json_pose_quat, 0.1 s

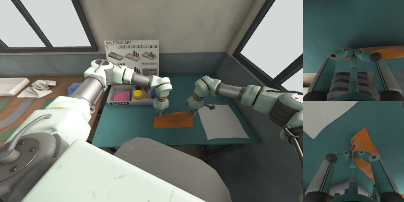R 543 -70 84, 0 0 -100, -78 63 0, 4, tips 0 -11 147, 6 4 144, -10 4 147. L 464 118 83, 0 0 -100, 77 -63 0, 5, tips 0 11 147, 11 -3 147, -8 -4 145. Base. Head 22 50. Camera 99 30 653, 59 24 -77, 38 -93 0
{"right": {"position": [0.543, -0.070, 0.084], "rotation": [0.000, 0.432, -0.902, 0.000], "gripper": 0.004, "thumb": [0.000, -0.011, 0.147], "index": [0.006, 0.004, 0.144], "middle": [-0.010, 0.004, 0.147]}, "left": {"position": [0.464, 0.118, 0.083], "rotation": [0.001, -0.904, -0.428, 0.001], "gripper": 0.005, "thumb": [0.000, 0.011, 0.147], "index": [0.011, -0.003, 0.147], "middle": [-0.008, -0.004, 0.145]}, "base": [0.000, 0.000, 0.000], "head": [0.385, 0.871]}

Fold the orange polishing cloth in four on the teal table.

{"right": {"position": [0.557, -0.064, 0.069], "rotation": [-0.002, 0.431, -0.902, 0.000], "gripper": 0.000, "thumb": [0.000, -0.010, 0.147], "index": [0.000, 0.000, 0.140], "middle": [-0.009, 0.005, 0.147]}, "left": {"position": [0.477, 0.125, 0.068], "rotation": [0.001, -0.904, -0.428, 0.000], "gripper": 0.000, "thumb": [0.000, 0.010, 0.146], "index": [0.008, -0.005, 0.146], "middle": [0.001, 0.001, 0.140]}}
